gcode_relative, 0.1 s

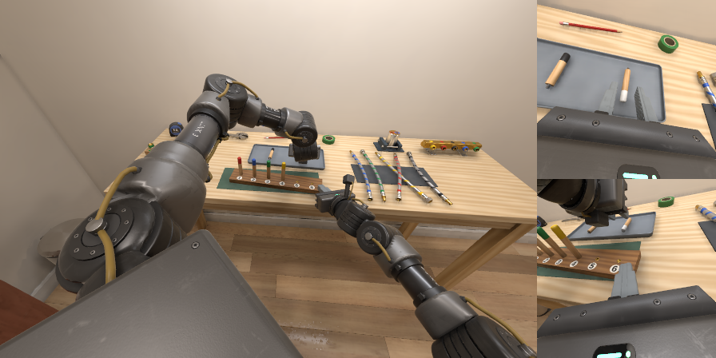R 593 354 33, 45 83 -33, 88 -47 0, 0. L 681 524 58, 62 51 -59, 64 -77 0, 31. Camera 103 65 534, 49 58 -65, 76 -64 0

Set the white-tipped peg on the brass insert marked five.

T2 G91 G1 X0.0 Y-0.3 Z-0.7
